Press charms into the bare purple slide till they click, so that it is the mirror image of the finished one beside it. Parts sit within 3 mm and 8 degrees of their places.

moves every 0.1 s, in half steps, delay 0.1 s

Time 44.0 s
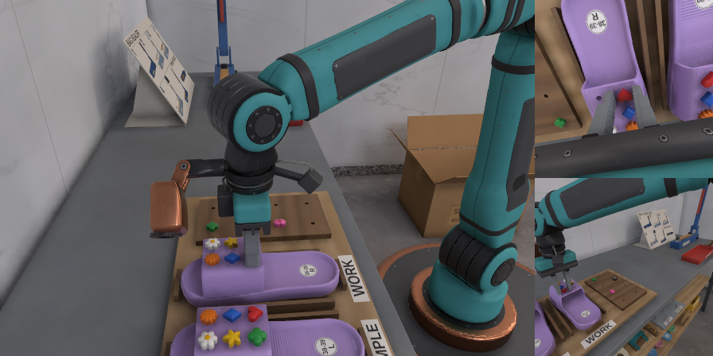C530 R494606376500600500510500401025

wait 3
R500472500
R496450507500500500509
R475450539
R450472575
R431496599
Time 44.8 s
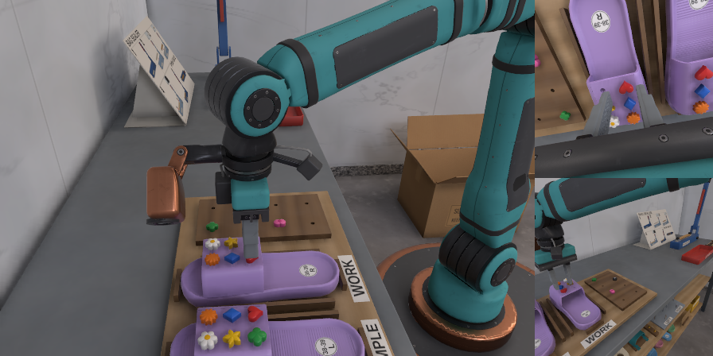C530 R492599379500600500510500401034

R427510605500502500500
R427524605
R430538601
R436558592
R445568580
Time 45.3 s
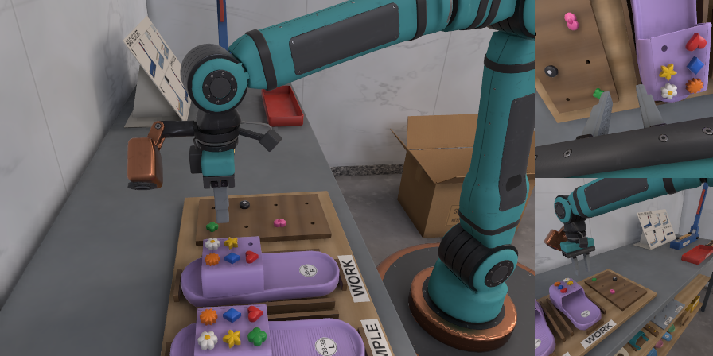C530 R478604404500600500509499400034

R466552552
R484526525
hold
hold
hold
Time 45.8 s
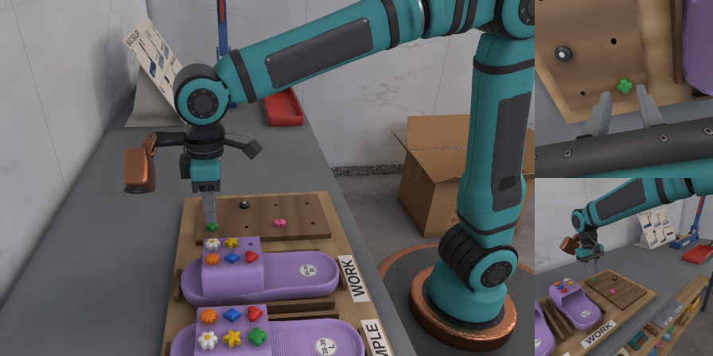C530 R473612413500600500509500400034

hold
hold
R502498498
hold
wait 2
R502518500
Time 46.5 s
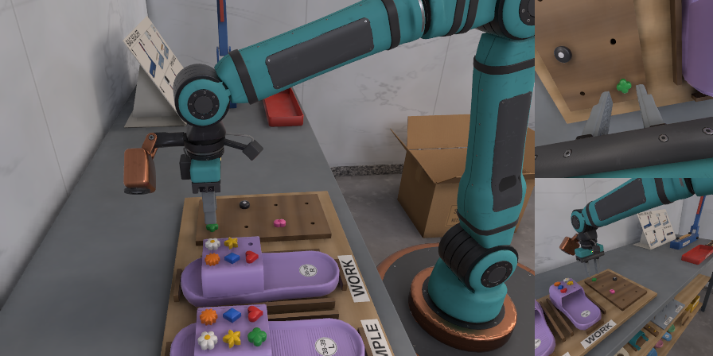C530 R473613413500600500509500400034

R502536500
R502540500
R502528500
R502512500
hold
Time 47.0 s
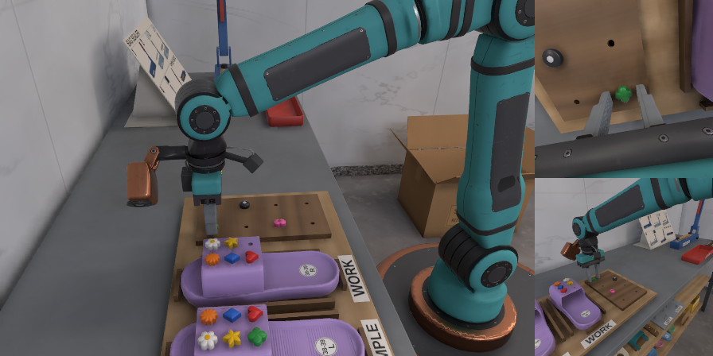C530 R473619413500600500509500400034

hold
R502498500500500500466
hold
hold
hold
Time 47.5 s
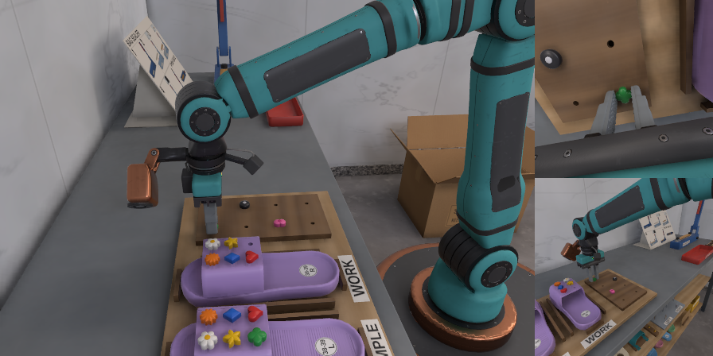C530 R473619413500600500509500400021

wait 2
R502472500
R502446498
R515420487
R529410470
R548416451
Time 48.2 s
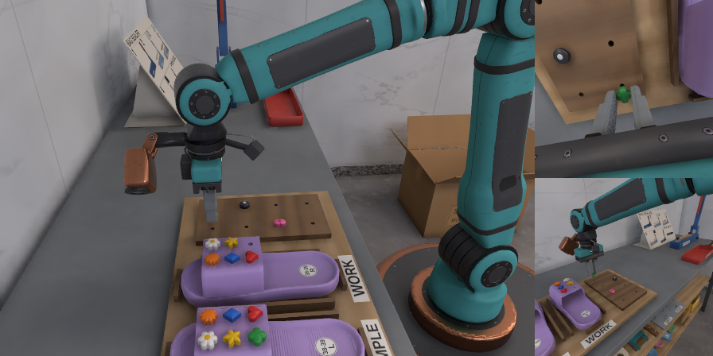C530 R475608410500600500509500400021

R559428437
R568450425
R573464420
R576482417
R573492422498498500500
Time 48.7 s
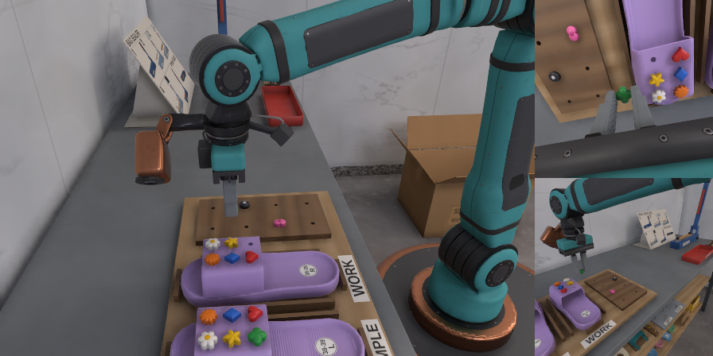C530 R487597392500600501509501400021

R551496446
hold
hold
hold
hold
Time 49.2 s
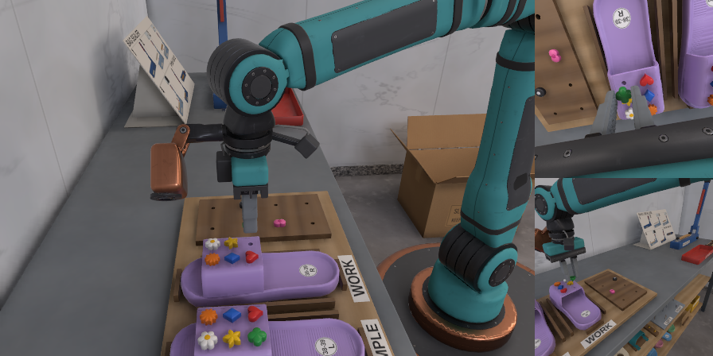C530 R493597384500600500510500401021

R502520500
R504540501
R504546501
R502536502
R502530502
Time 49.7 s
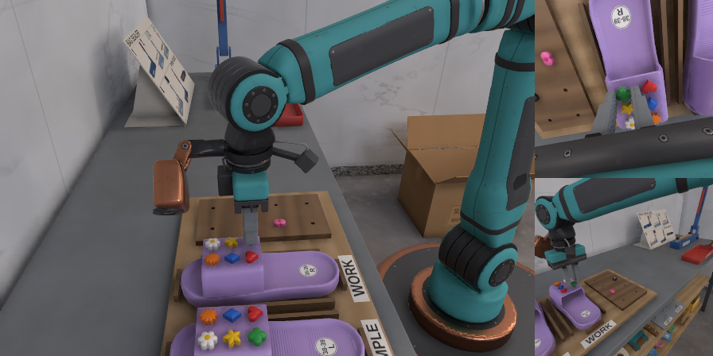C530 R493604384500600500510500401021

R502528502
R502522500
R502518500
R502506500
R502490500
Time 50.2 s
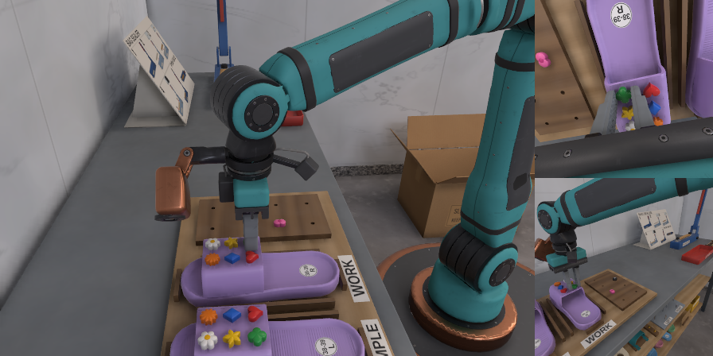C530 R493605384500600500510500401021

R502488500
hold
R503490503
hold
hold
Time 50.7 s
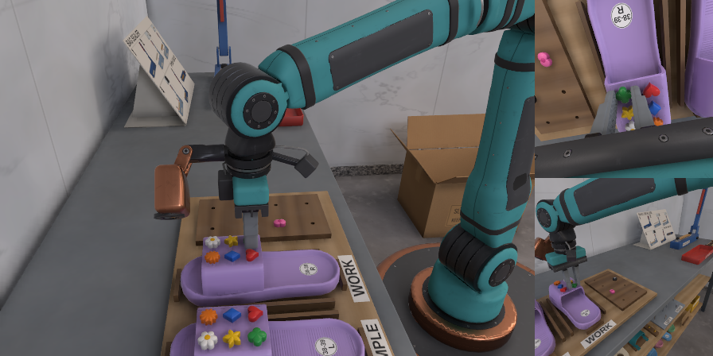C530 R493604384500600500510500401021

hold
R502502500
R502508500
hold
R503504503500500500510
R502500502500500500505
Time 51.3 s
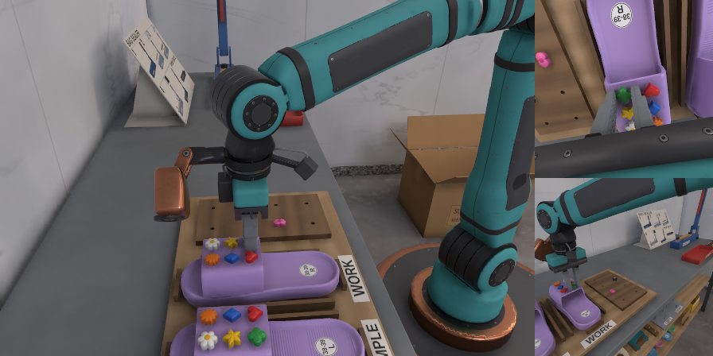C530 R493605384500600500510500401027

hold
hold
hold
hold
R502472500
R504444501500500500540
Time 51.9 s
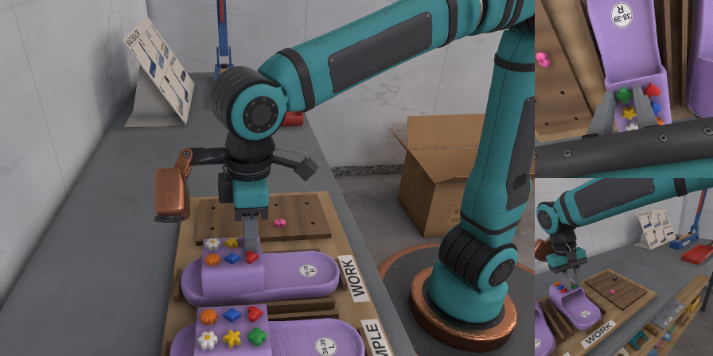C530 R493606384500600500510500401026

R514410503500500500540
R527394508500500500540
R546388512500500500522
R561398514
R547430510
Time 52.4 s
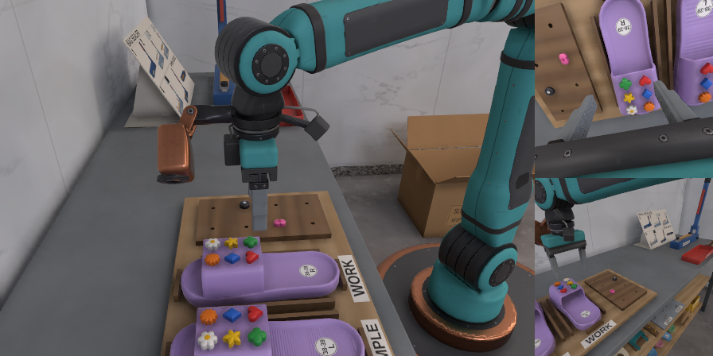C530 R498585385500600500510500401080

R525466506
hold
hold
R502498502
hold
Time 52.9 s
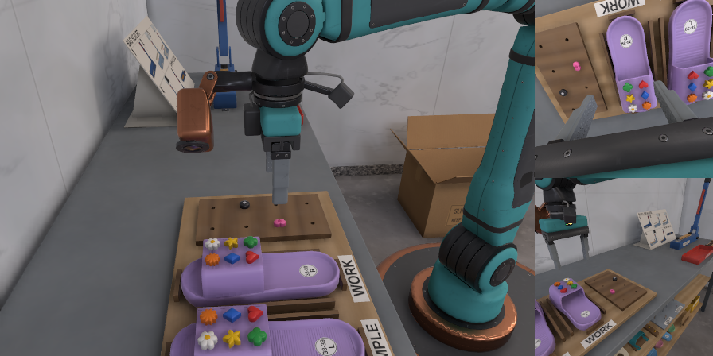C530 R503579385500600500510500401080

hold
R502498502
hold
hold
hold
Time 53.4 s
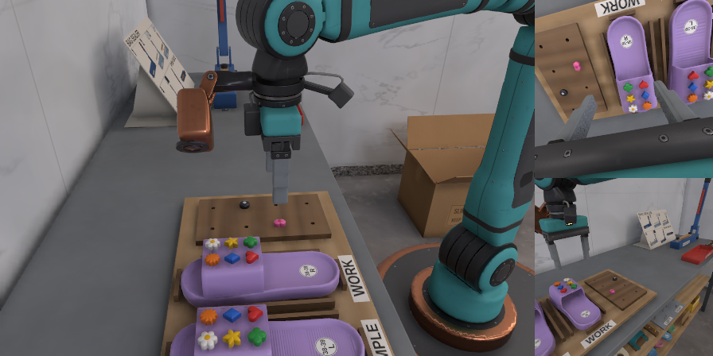C530 R503579385500600500510500401080

R502498502
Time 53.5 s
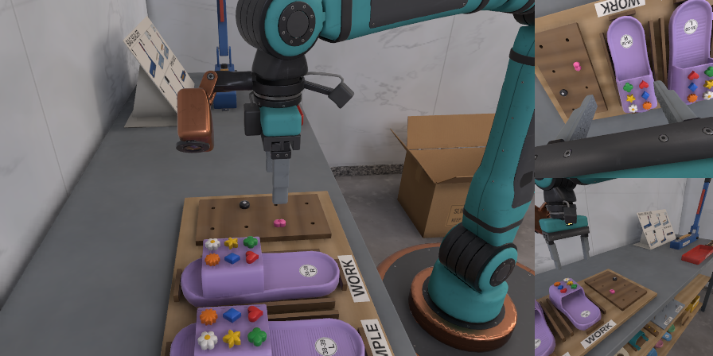C530 R503579385500600500510500401080

done
